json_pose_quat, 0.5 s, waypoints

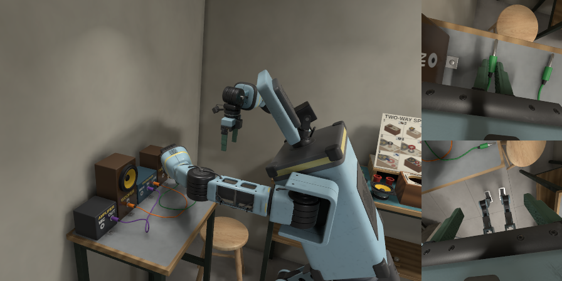R 430 -47 271, 0 0 -100, 0 -100 0, 110. L 658 -25 34, 4 -47 -88, -100 -6 -2, 13. Camera 16 1095 742, 38 -86 -36, -90 -42 6
{"right": {"position": [0.430, -0.047, 0.271], "rotation": [0.000, -1.000, 0.000, 0.000], "gripper": 0.110}, "left": {"position": [0.658, -0.025, 0.034], "rotation": [0.162, 0.704, -0.666, 0.185], "gripper": 0.013}}

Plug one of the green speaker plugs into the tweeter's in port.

{"right": {"position": [0.429, -0.047, 0.271]}, "left": {"position": [0.644, -0.027, 0.077], "rotation": [0.129, 0.825, -0.506, 0.216], "gripper": 0.000}}
